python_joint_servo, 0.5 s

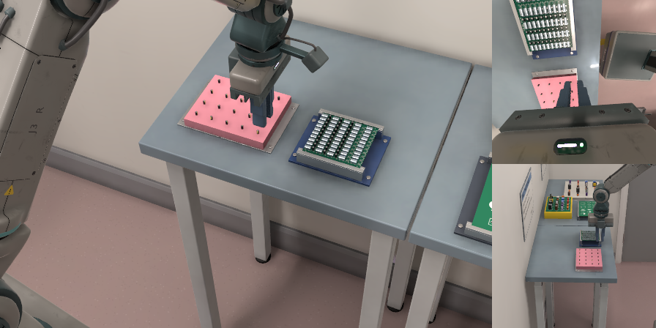R joints 9 34 7 100 -5 47 81, 579 -38 877, -1 1 -100, -99 -14 1, 12. Torso joints 474. Camera -48 -481 1651, 52 40 -76, 56 -83 -5
arm.servo_j([0.160, 0.601, 0.115, 1.742, -0.083, 0.814, 1.418])
arm.gripper.move(0.012)
torso.move(0.474)

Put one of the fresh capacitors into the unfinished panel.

arm.servo_j([0.139, 0.630, 0.109, 1.736, -0.089, 0.786, 1.433])
